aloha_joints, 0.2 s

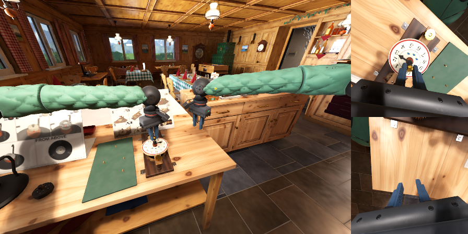R joints 119 46 -114 113 -73 80 117, 708 -192 151, 0 0 -100, 82 57 0, 33. L joints 105 36 -97 116 102 -86 -67, 654 44 132, -1 0 -100, -56 83 0, 16. Torso joints 506. Base. Camera 154 -11 495, 89 -9 -45, -10 -99 0
[1.836, 0.622, -1.695, 2.026, 1.775, -1.504, -1.165, 0.14, 2.079, 0.802, -1.989, 1.967, -1.270, 1.400, 2.034, 0.30, 0.506, 0.000, 0.000, 0.000]

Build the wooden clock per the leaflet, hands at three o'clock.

[1.833, 0.622, -1.698, 2.028, 1.768, -1.501, -1.152, 0.00, 2.079, 0.802, -1.989, 1.967, -1.270, 1.400, 2.034, 0.30, 0.506, 0.000, 0.000, 0.000]
